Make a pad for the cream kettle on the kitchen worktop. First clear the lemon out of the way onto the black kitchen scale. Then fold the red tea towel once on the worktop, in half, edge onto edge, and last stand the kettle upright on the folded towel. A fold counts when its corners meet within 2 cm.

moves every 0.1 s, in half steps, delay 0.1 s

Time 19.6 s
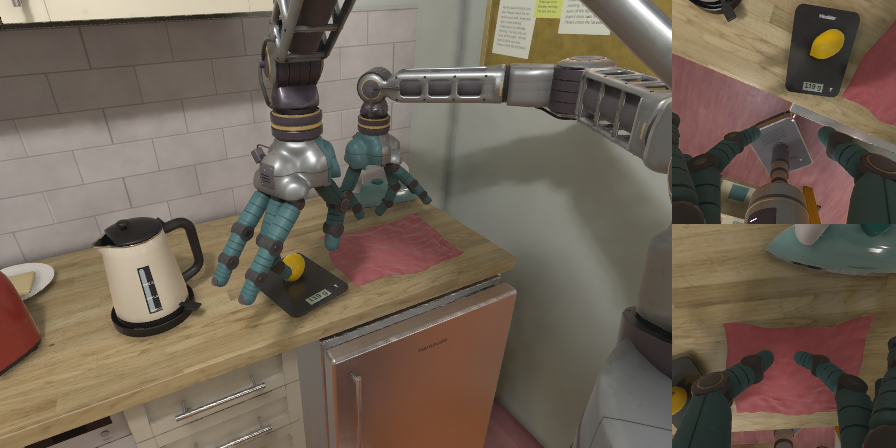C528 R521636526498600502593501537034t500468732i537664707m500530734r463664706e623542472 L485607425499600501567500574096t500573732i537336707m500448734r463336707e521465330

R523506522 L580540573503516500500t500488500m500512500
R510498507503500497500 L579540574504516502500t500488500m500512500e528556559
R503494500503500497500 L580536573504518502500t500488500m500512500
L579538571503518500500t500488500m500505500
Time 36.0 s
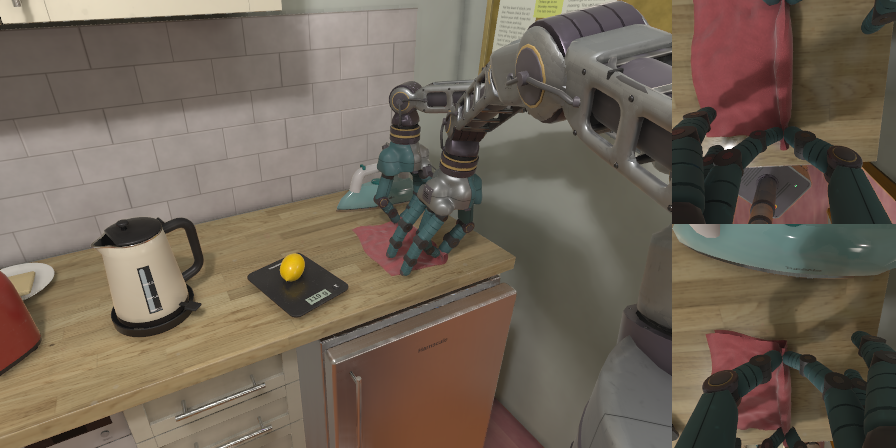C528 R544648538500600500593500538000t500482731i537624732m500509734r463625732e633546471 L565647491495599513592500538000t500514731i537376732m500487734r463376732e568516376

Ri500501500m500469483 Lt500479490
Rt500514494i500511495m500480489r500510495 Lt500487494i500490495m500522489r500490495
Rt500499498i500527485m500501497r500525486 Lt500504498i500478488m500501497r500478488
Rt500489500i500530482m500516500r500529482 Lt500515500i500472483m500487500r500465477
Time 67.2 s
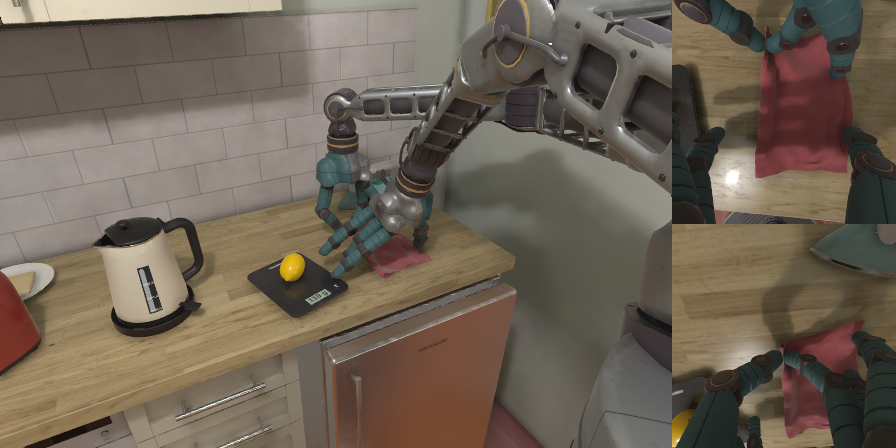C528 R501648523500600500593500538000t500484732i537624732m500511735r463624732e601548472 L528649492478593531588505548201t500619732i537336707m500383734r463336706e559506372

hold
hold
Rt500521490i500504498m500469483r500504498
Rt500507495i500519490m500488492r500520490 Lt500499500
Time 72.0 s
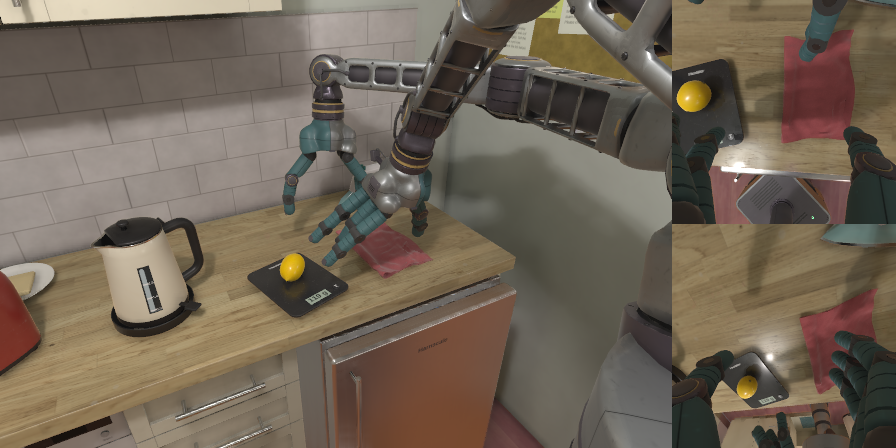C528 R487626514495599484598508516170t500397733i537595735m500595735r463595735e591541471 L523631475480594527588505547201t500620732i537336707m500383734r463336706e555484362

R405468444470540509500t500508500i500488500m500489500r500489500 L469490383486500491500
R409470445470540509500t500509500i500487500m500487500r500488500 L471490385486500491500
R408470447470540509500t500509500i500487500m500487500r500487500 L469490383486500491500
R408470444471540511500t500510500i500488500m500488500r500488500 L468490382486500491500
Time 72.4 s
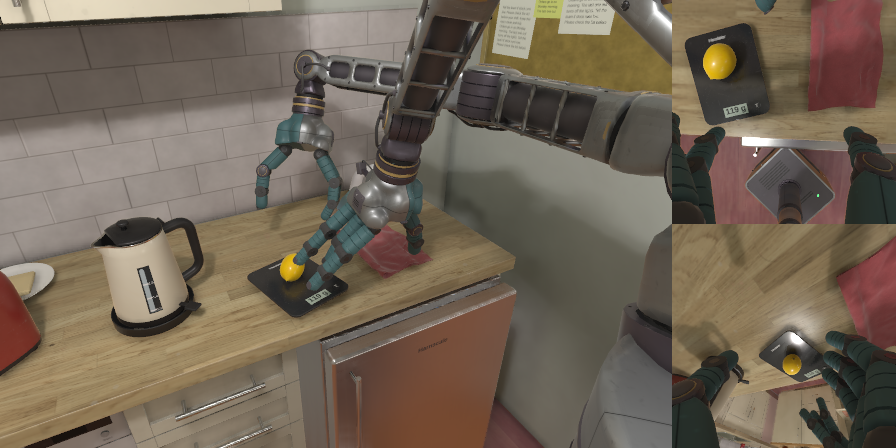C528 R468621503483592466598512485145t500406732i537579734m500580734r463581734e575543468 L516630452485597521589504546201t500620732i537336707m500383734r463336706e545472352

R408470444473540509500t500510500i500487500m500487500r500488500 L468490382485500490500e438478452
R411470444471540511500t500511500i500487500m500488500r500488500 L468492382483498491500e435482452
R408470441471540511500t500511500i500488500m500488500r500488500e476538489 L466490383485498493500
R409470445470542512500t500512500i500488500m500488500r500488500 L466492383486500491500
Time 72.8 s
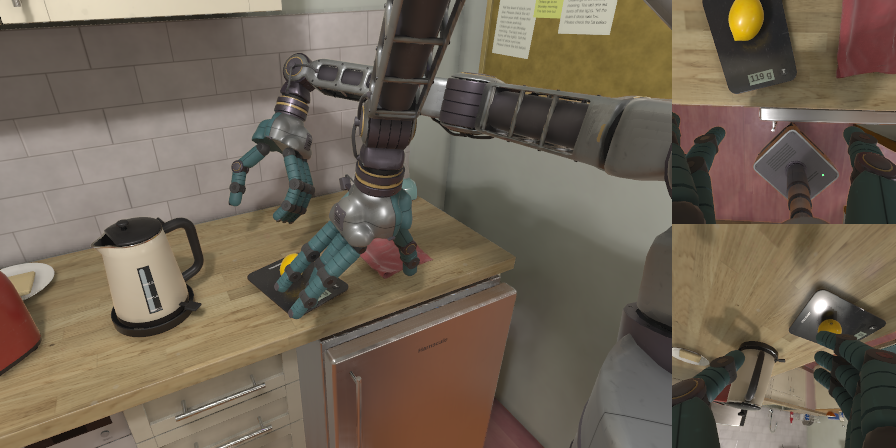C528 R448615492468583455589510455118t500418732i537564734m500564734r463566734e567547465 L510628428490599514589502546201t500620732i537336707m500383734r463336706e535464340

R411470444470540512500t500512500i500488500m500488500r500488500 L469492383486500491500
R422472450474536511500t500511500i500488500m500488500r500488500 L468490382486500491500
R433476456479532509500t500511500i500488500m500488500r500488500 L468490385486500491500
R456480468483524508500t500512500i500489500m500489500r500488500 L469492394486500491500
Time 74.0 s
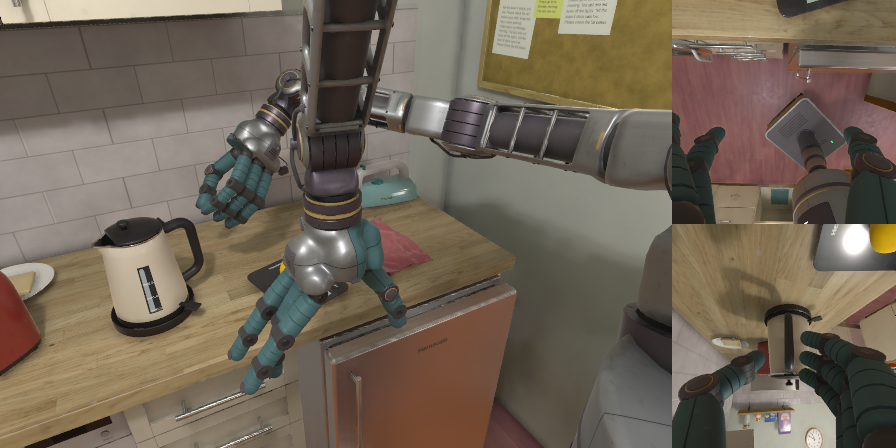C528 R424608478444567451566500425056t500454731i537538734m500538734r463538734e569558464 L498626388500600500589500546201t500620732i537336707m500383734r463336706e518454316

Rt500511498i500496499m500496499r500496499
Rt500500501i500501500m500501499r500501500
Rt500499502i500502501m500502501r500503501
R503496497t500496501
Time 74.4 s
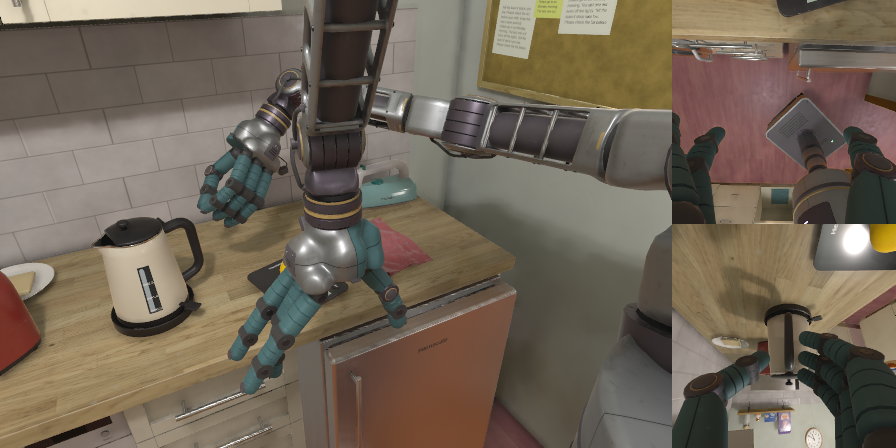C528 R424608478444567451566500425050t500460731i537538734m500538734r463537734e569558464 L498626388500600500589500546201t500620732i537336707m500383734r463336706e519454317

hold
Ri500501500
hold
R503496497
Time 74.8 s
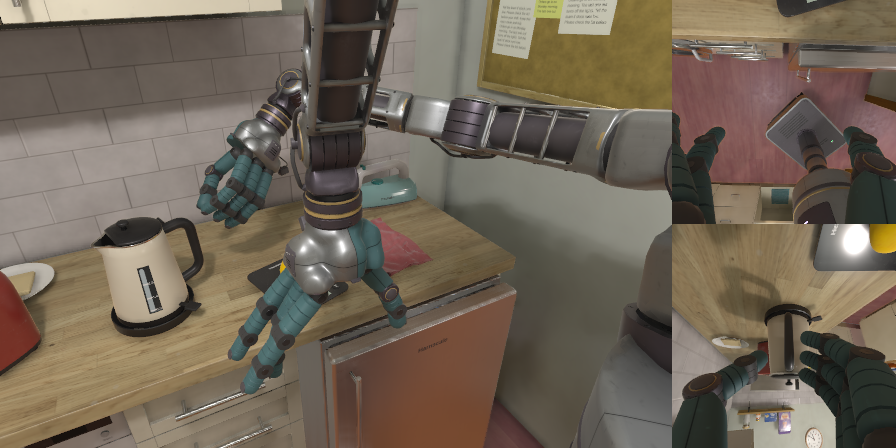C528 R424608478444567451566500425055t500457732i537540735m500540735r463540735e569558464 L498626388500600500589500546201t500620732i537336707m500383734r463336706e519454317

R503498494t500504501i500495500m500494500r500494500
R500506489499498501500
R495518480496498504500t500505500i500495500
R491532473494496508500t500502499i500499499m500498499
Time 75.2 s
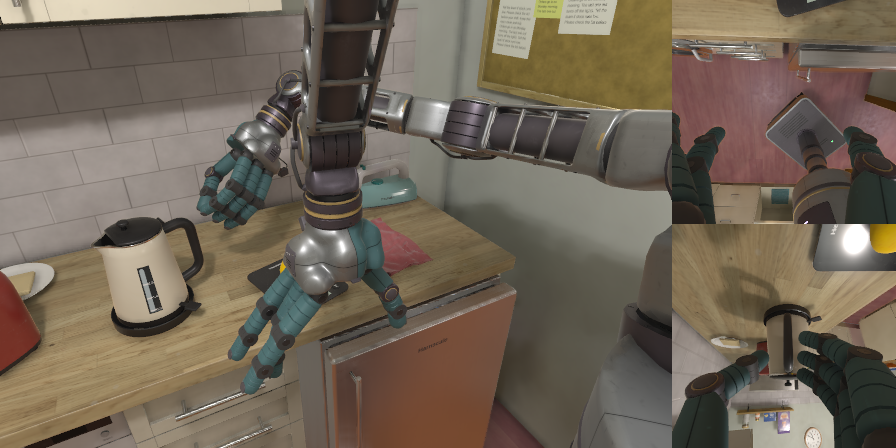C528 R424609477444566450567500426047t500460732i537536735m500535735r463535735e569559464 L498626388500600500589500546201t500620732i537336707m500383734r463336706e519454317

R485536467494496508500t500506498i500497499m500496499r500496499
R482536467t500502500i500499500m500499500r500499500
R477530467497500503500t500504499i500498500m500498499r500498499
R475528468t500500501i500500501m500502500r500501500
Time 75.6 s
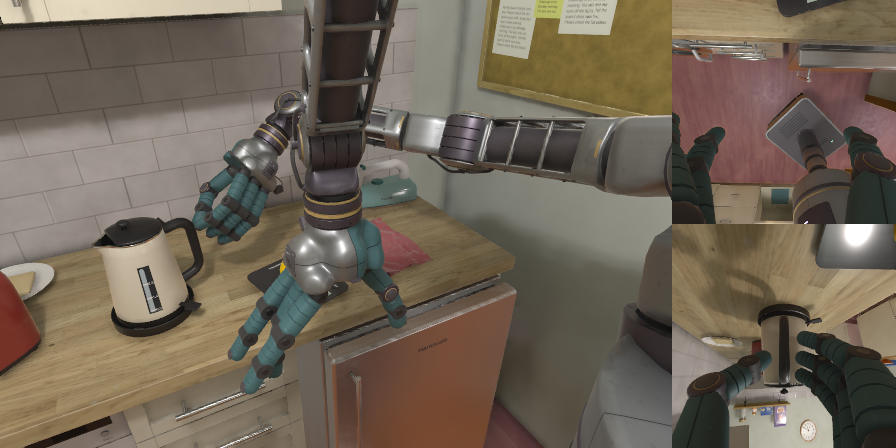C528 R420617471443562446568500427040t500464731i537534734m500532734r463533734e567566462 L498626388500600500589500546201t500620732i537336707m500383734r463336706e519454317

R478522474
R485514481m500502501
R492508488 Le490508501
hold
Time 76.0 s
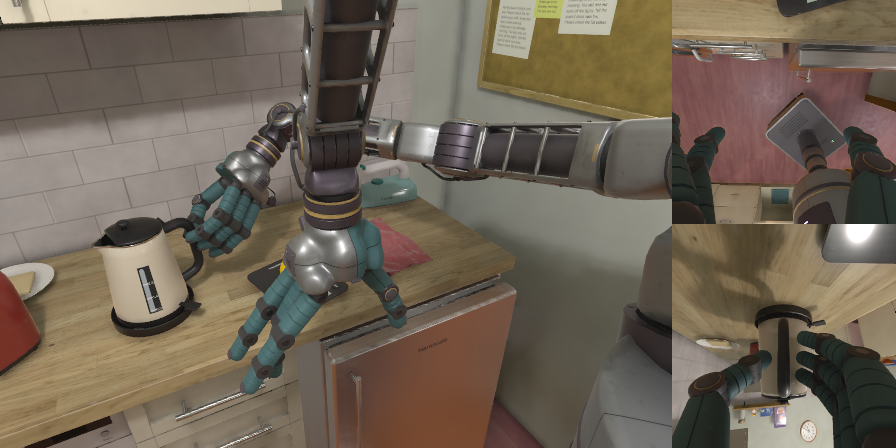C528 R416622467443561446568499427042t500464732i537534735m500534735r463533734e564569460 L498626388500600500589500546201t500620732i537336707m500383734r463336706e519454317

hold
hold
Rt500503500i500497500m500497500r500498500
Rt500505500i500494500m500494500r500496500
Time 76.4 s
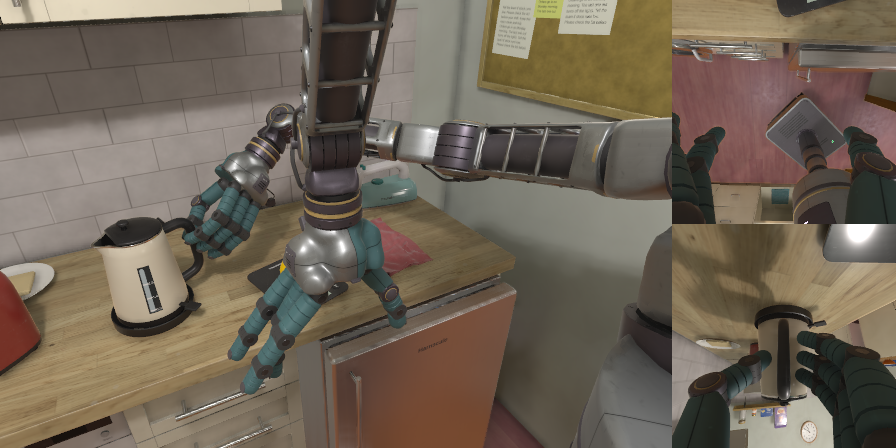C528 R415623467442561446568500427042t500464732i537534735m500534735r463533734e564569460 L498626388500600500589500546201t500620732i537336707m500383734r463336706e518455316

Rt500505500r500496500
Rt500505500i500494500m500494500r500496500
Rt500505500i500494500m500494500r500496500
Rt500505500i500494500m500494500r500496500
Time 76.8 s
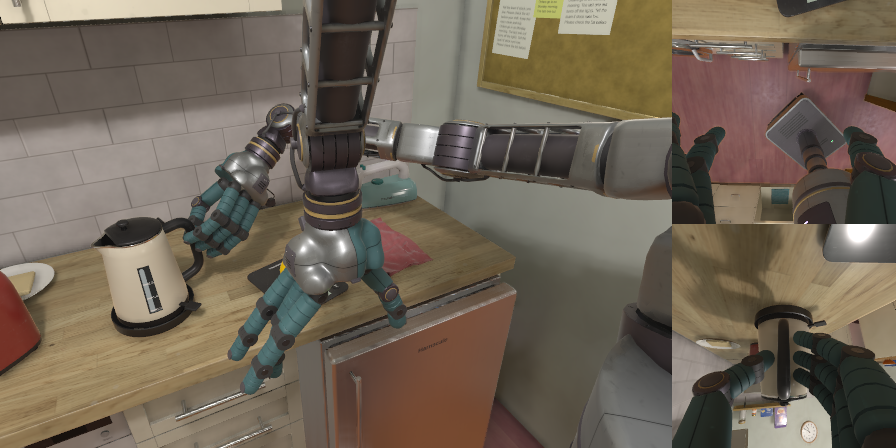C528 R415623467442561446568500427029t500470732i537527735m500527735r463528734e564569460 L498626388500600500589500546201t500620732i537336707m500383734r463336706e518455316

Rt500505500i500494500m500494500r500496500
Rt500505500i500494500m500494500r500496500
Rt500505500i500494500m500494500r500496500
Rt500499500i500494500m500499499r500496500
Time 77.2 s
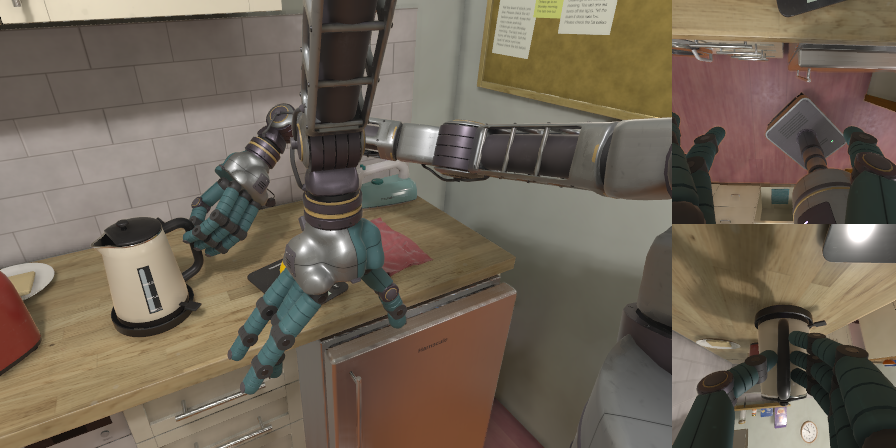C528 R415623467442561446568500427019t500474732i537519735m500522735r463523734e564569460 L498626388500600500589500546201t500620732i537336707m500383734r463336706e518455316

Rt500499500i500494500m500500499r500496501
Ri500494500r500496501
Ri500494499r500495500
Rr500494499
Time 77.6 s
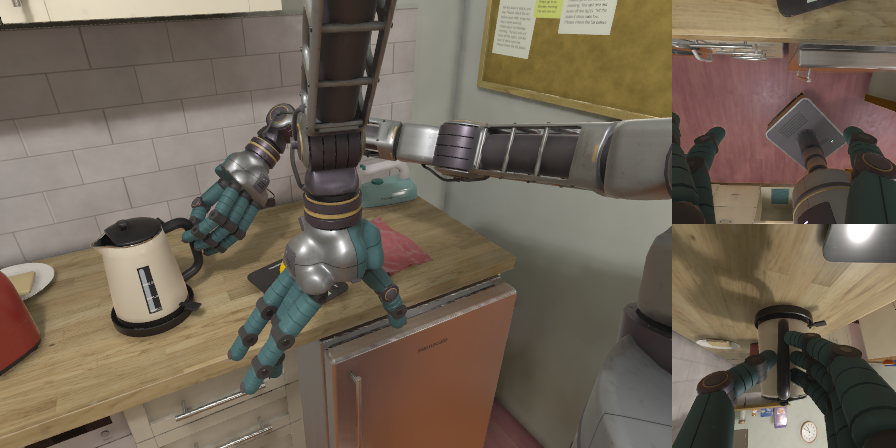C528 R415623467442561446568500427021t500474732i537512735m500522735r463519735e564569460 L498626388500600500589500546201t500620732i537336707m500383734r463336706e518455316

Rr500494500
Rt500502499i500501500r500499499
Rt500510496i500497498m500495498r500497498
Rt500518493i500492497m500490497r500493496
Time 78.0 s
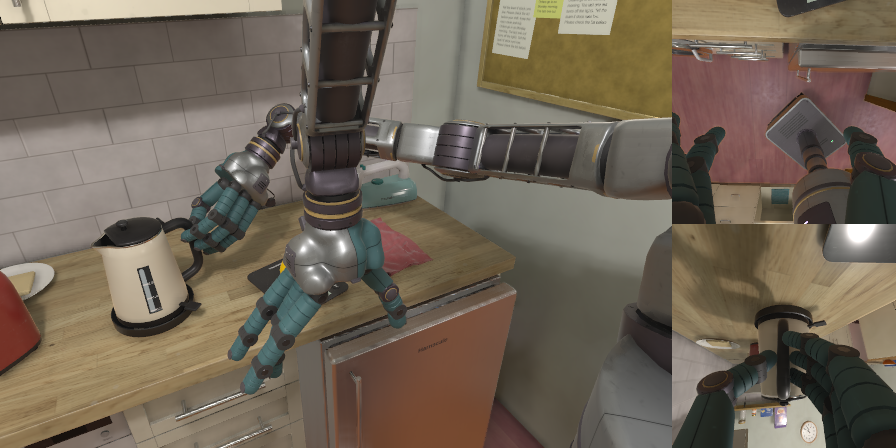C528 R415623467442561446568500427020t500474732i537510734m500522735r463515735e564569460 L498626388500600500589500546201t500620732i537336707m500383734r463336706e518455316

Rt500523490i500489495m500487495r500488495
R503494497t500517493i500492497m500490496r500491496
hold
Rt500519492i500493497m500489496r500490496
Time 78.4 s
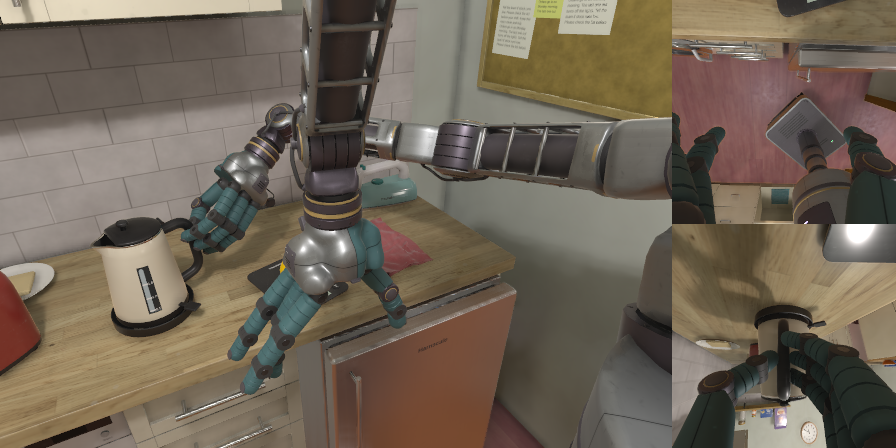C528 R415623466443562446568499427016t500476731i537507733m500521734r463515734e564569460 L498626388500600500589500546201t500620732i537336707m500383734r463336706e518455316

Rt500521491i500492497m500488496r500489496
hold
Rt500510496i500500501m500494498r500494498
Rt500499500i500506502m500499500r500499500
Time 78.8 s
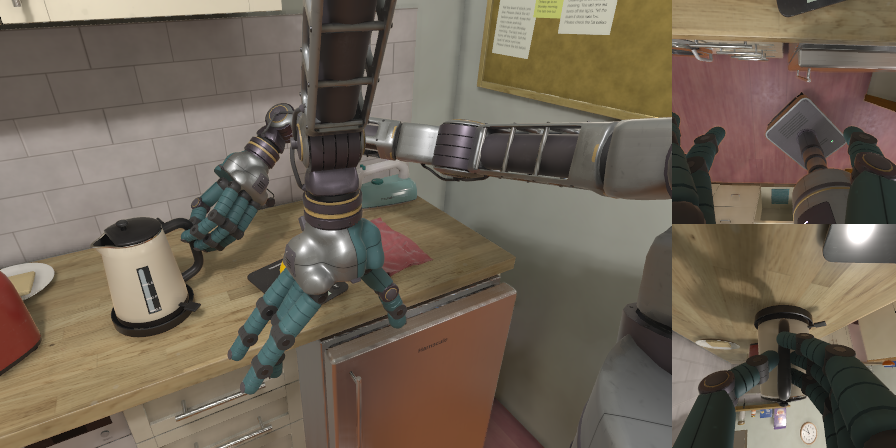C528 R415623466443562446568500427016t500477731i537500730m500521735r463515734e564569460 L498626388500600500589500546201t500620732i537336707m500383734r463336706e518455316

Rt500498500i500507502m500500499r500501500
Rt500498500i500506501m500501499r500501499
Rt500498500i500505501m500501500r500502499
Rt500497500i500505501m500502500
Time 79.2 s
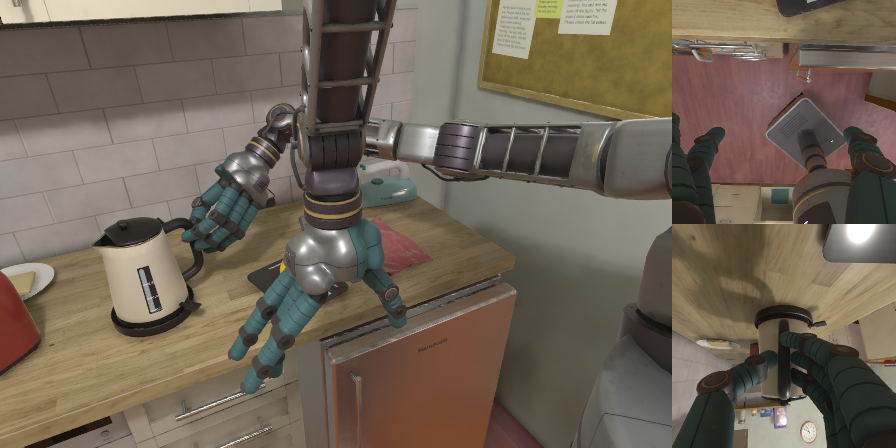C528 R415623467442562446568500427021t500475731i537507732m500523734r463517734e564569460 L498626388500600500589500546201t500620732i537336707m500383734r463336706e518455316

Rt500491500i500513501m500508500r500512500
Rt500493500i500519501m500507500r500512500
Rt500497500i500516501m500503500r500509500
Rr500503500
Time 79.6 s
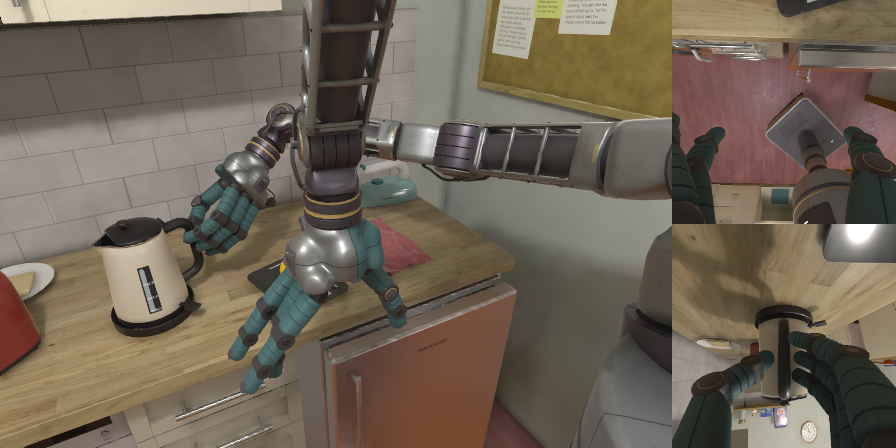C528 R415623467442561446568500427034t500468732i537522733m500530735r463528734e564569460 L498626388500600500589500546201t500620732i537336707m500383734r463336706e518455316

Ri500504501
hold
hold
R499496493
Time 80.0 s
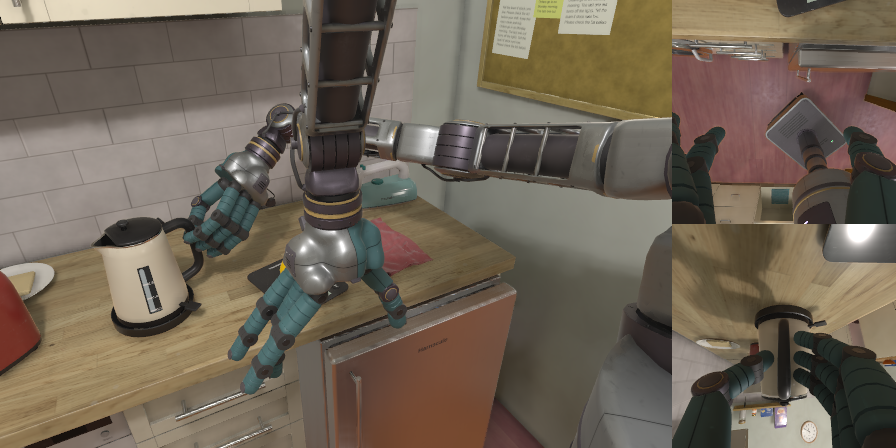C528 R415623467442561446568500427033t500468732i537528734m500529735r463529734e564569460 L498626388500600500589500546201t500620732i537336707m500383734r463336706e518455316

R495496489
R492494486
R492494488
hold
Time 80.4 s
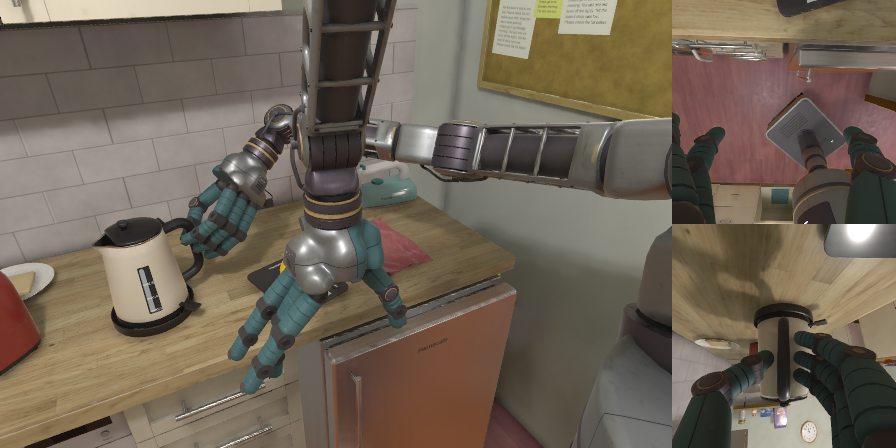C528 R414623465442561446568500427033t500468732i537529734m500529735r463529734e563569459 L498626388500600500589500546201t500620732i537336707m500383734r463336706e518455316

hold
hold
Rt500502500i500498500m500497500r500498500
Rt500504500i500496500m500495500r500496500
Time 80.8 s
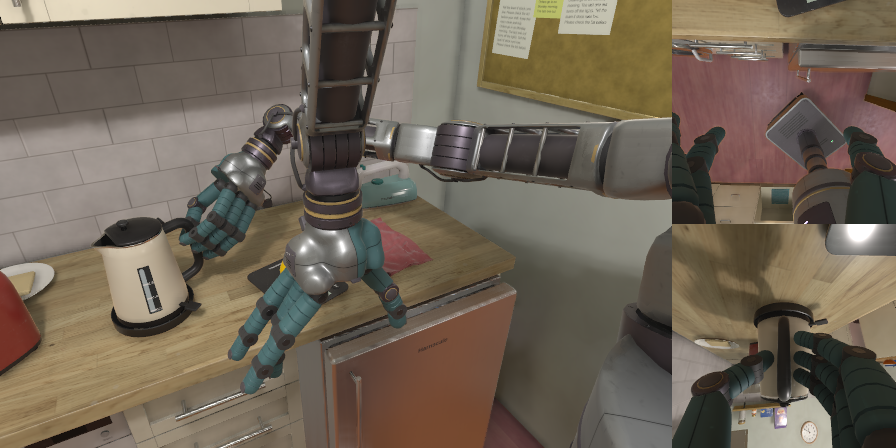C528 R413623465442561446568500427033t500468732i537529734m500529734r463529734e563569459 L498626388500600500589500546201t500620732i537336707m500383734r463336706e518455316

Rt500504500i500495500m500495500
Rt500504500i500496500m500495500r500496500
Rt500504500i500496500m500495500r500496500
Rt500504500i500496500m500495500r500496500
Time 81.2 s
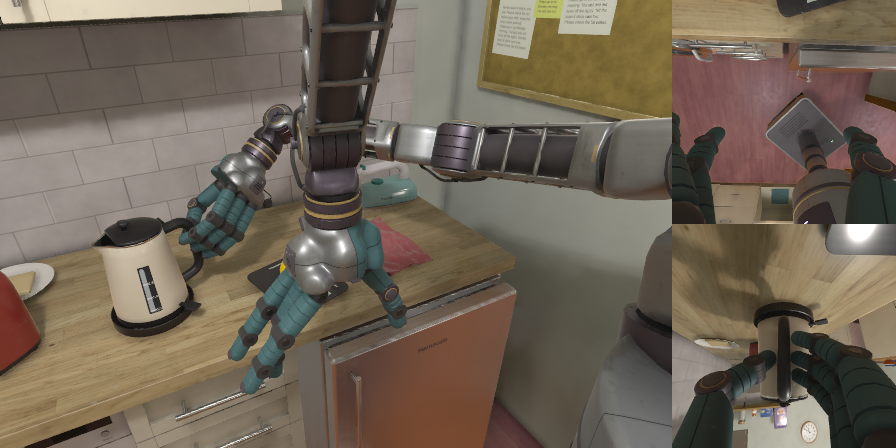C528 R413623465442561446568500427022t500473732i537524734m500523735r463525734e563569459 L498626388500600500589500546201t500620732i537336707m500383734r463336706e518455316

Rt500504500i500496500m500500499r500496500
Rt500499500i500495500m500501499r500496500
Ri500495500r500496500
Ri500495500r500496500
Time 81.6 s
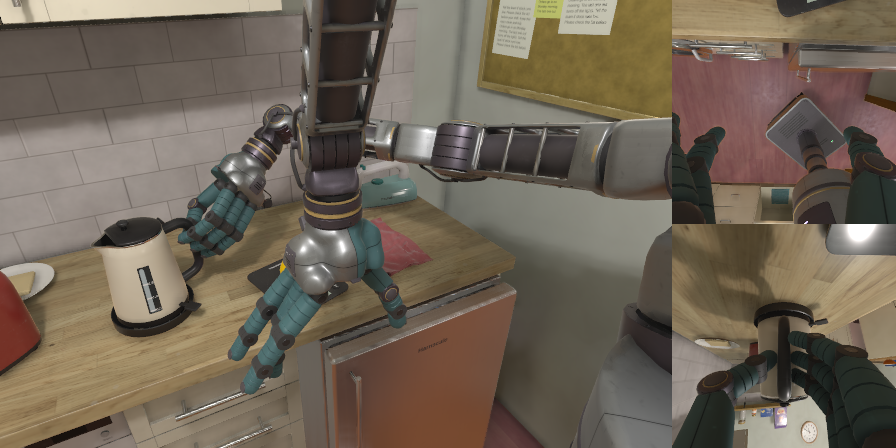C528 R413623465442561446568500427021t500474732i537518734m500523734r463520734e563569459 L498626388500600500589500546201t500620732i537336707m500383734r463336706e518455316

Ri500501500r500496500
Ri500501500m500501500r500496500
Rr500496501
Rr500496500
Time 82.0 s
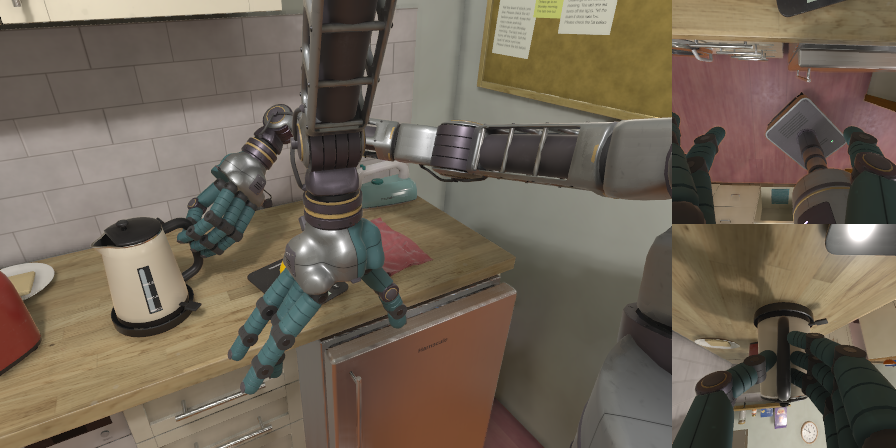C528 R413623465442561446568500427023t500473732i537518735m500523734r463515734e563569459 L498626388500600500589500546201t500620732i537336707m500383734r463336706e518455316

Rr500495500
Rt500504499i500498499m500499500r500498499
Rt500512496i500493498m500494499r500495498
Rt500520492i500489496m500490497r500492496
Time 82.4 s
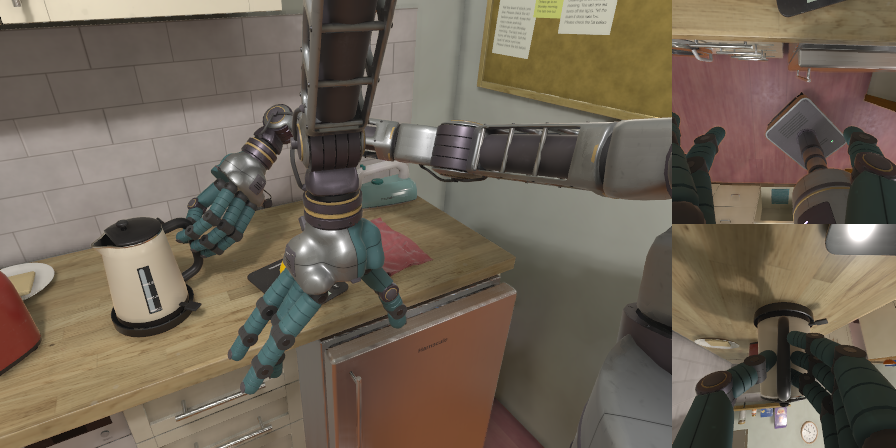C528 R413623465442561446568500427021t500474732i537517734m500523734r463510734e563569459 L498626388500600500589500546201t500620732i537336707m500383734r463336706e518455316

Rt500521491i500488495m500490496r500491496
Ri500488495m500489496
Rt500520492
Ri500488496
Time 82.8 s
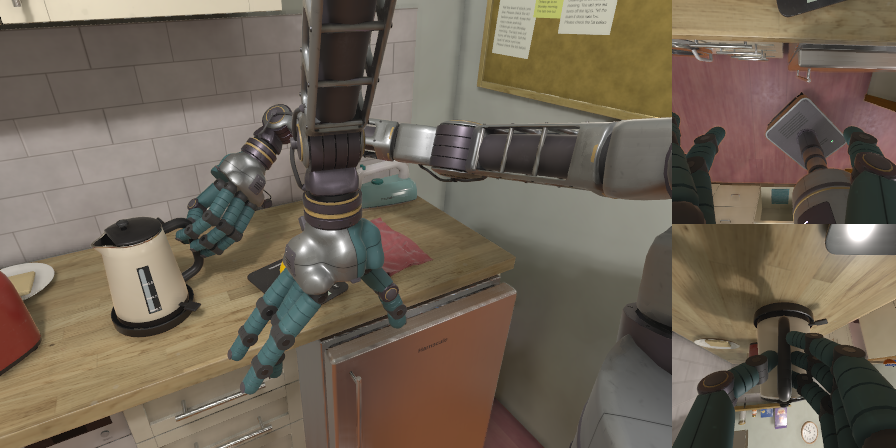C528 R413623465443562446568499427017t500477731i537516734m500522734r463506732e563569459 L498626388500600500589500546201t500620732i537336707m500383734r463336706e518455316

hold
hold
R502492496500500503500
R502490496497500506500
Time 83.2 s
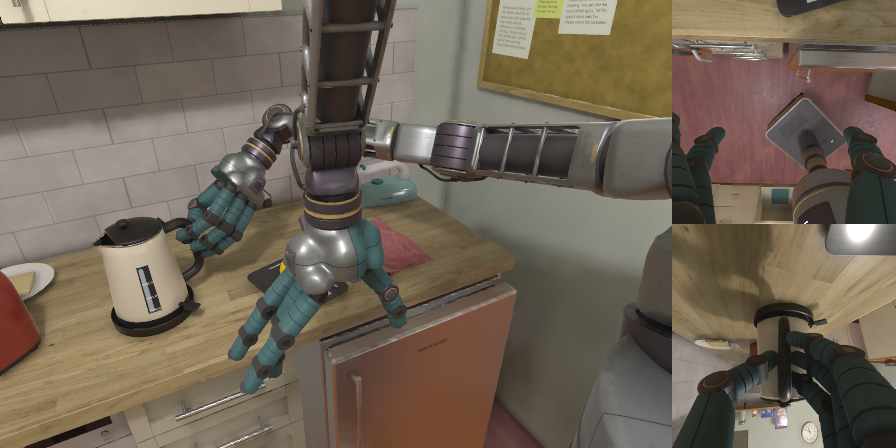C528 R413623465443562446568499427017t500477731i537516734m500522734r463506732e563569459 L498626388500600500589500546201t500620732i537336707m500383734r463336706e518455316

R504484496491500511500
R504476496490498515500
R503462497490498515500
R503446497491500514500
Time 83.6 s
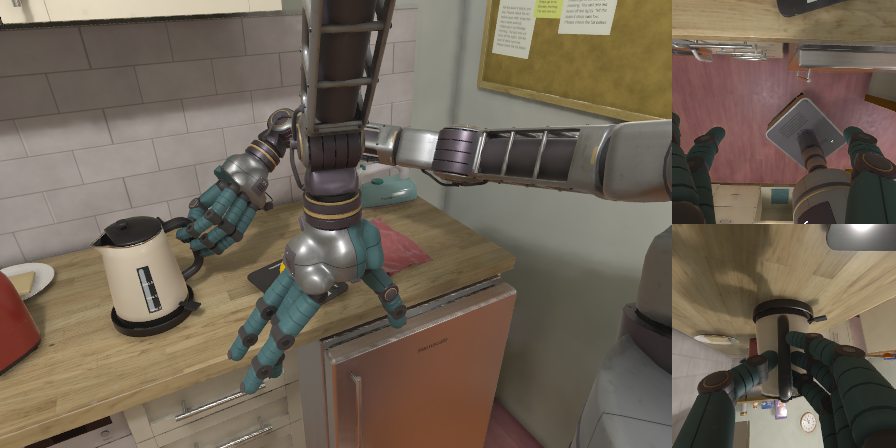C528 R413621465440556443568499427017t500477731i537515733m500522734r463509734e564571459 L498626388500600500589500546201t500620732i537336707m500383734r463336706e518455316

R503434497i500491497r500489494
R506432497
R506438497493500507500
R504454499
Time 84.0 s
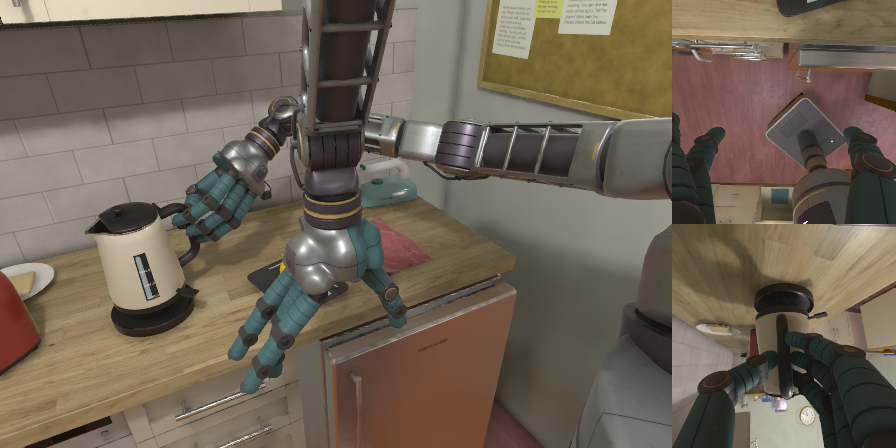C528 R413611465439555443568500426017t500477731i537514732m500522734r463510734e566569461 L498626388500600500589500546201t500620732i537336707m500383734r463336706e518454316

R503472497
hold
Rt500519492i500492499r500488494
hold
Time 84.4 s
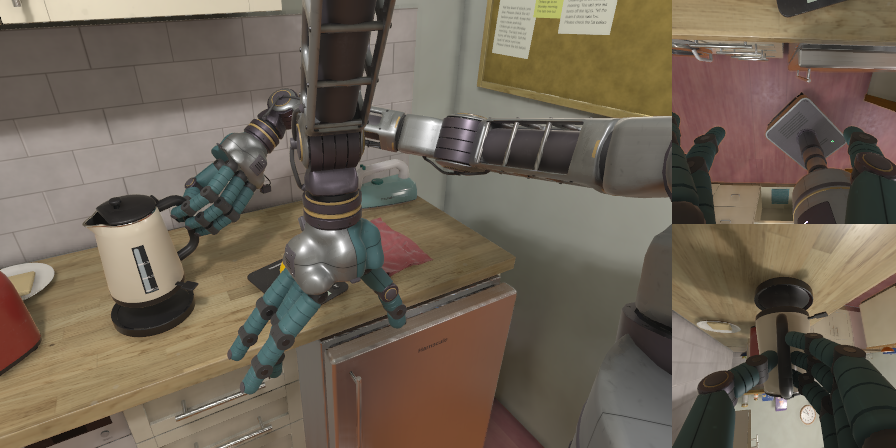C528 R413608465439555443568499427017t500477731i537514732m500522734r463510734e566566461 L498626388500600500589500546201t500620732i537336707m500383734r463336706e518455316

R504486496491500511500
R504488496490500512500
hold
hold
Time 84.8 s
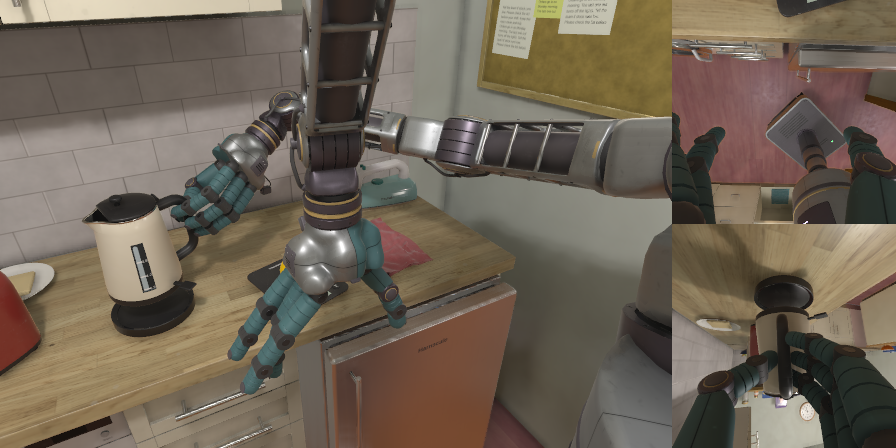C528 R413608465438553442568500427017t500477731i537515733m500522734r463509734e566567461 L498626388500600500589500546201t500620732i537336707m500383734r463336706e518455316

R510484499493500510500r500487493
R520480503
R536472512
R553464518491502508500e534510512
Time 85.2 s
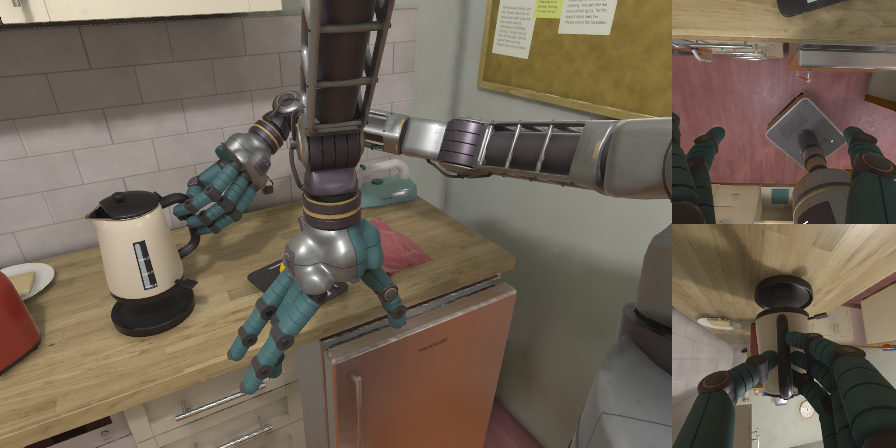C528 R415607466437552442568500426017t500477731i537515733m500522734r463509734e568568462 L498626388500600500589500546201t500620732i537336707m500383734r463336706e518455316

R573458527491504508500e556510518
R587454533493504507500e567514519
R601456539494504508500e577514520
R606460542491504508500i500493499r500487492e579514516
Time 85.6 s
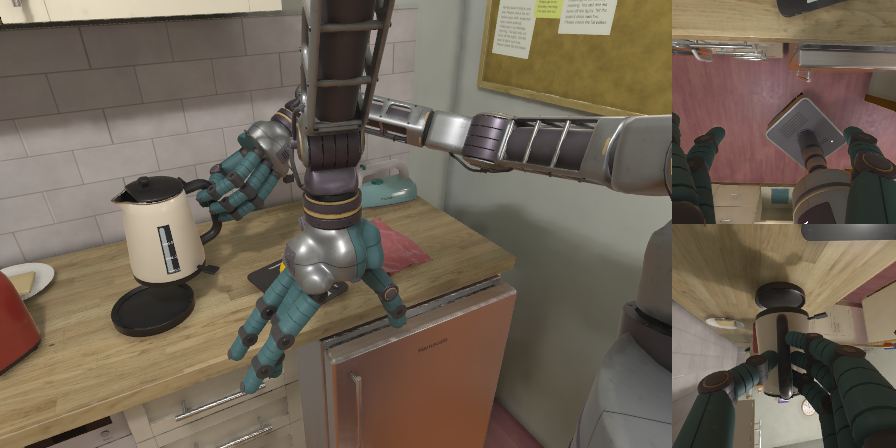C528 R429601472435552445565500424017t500477731i537515733m500522734r463509734e581567466 L498626388500600500589500546201t500620732i537336707m500383734r463336706e518454317

R611466544491504508500e577516512
R611472544491502508500e575520506
R612480545491502508500e571526502
R613486547491502508500e568526499
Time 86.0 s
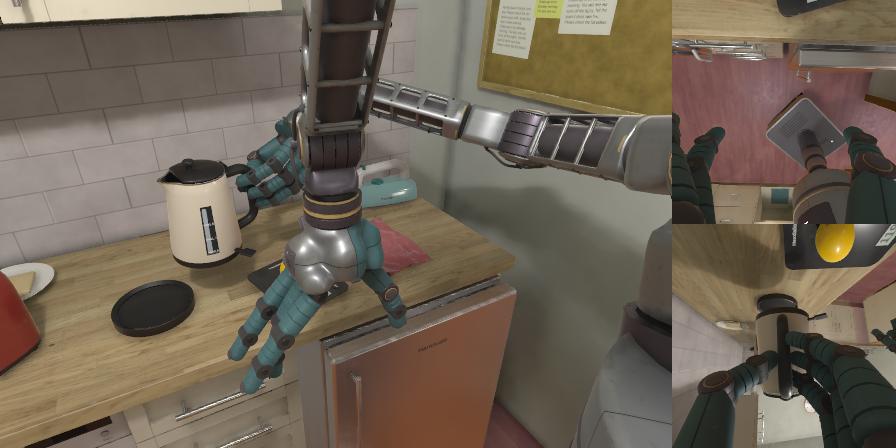C528 R451597481433552447562500422017t500477731i537515733m500522734r463509734e601567469 L498626388500600500589500546201t500620732i537336707m500383734r463336706e518454316

R612488545491502508500e565522496
R611490544493504507500e565522493
R612490545493504507500e564518492
R612490545493504507500e560518490
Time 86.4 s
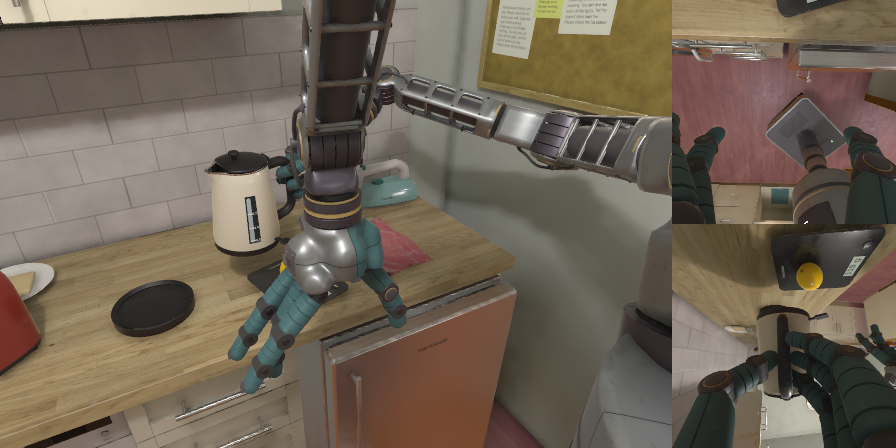C528 R472597491431552449559500419017t500477731i537515733m500522734r463509734e619568469 L498626388500600500589500546201t500620732i537336707m500383734r463336706e518455316

R612490545494504508500e555520489
R612490545i500494499r500486492e551516487
R612490545493504507500e548514487
R612490545493504507500e547512486
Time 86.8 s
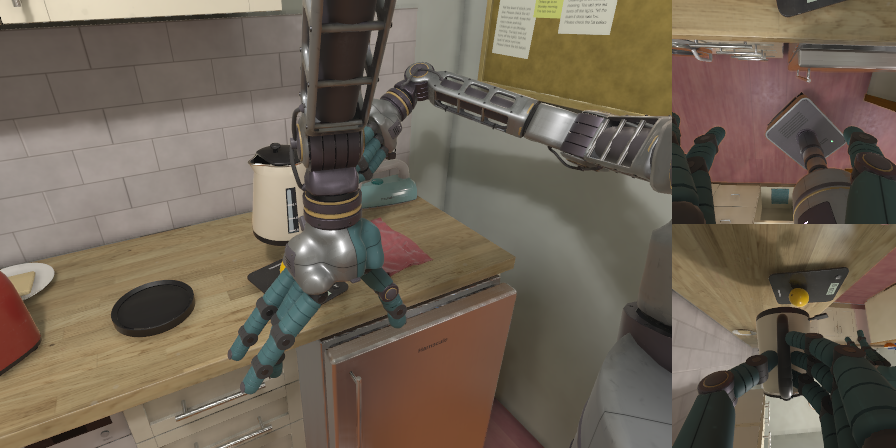C528 R494596501429552452557500418017t500477731i537515733m500522734r463509734e635569467 L498626388500600500589500546201t500620732i537336707m500383734r463336706e518455316

R612492545493504507500e541512486
R612492545494504508500e536512488
R611498544494504508500e534512487
R608502544494504508500e530510488
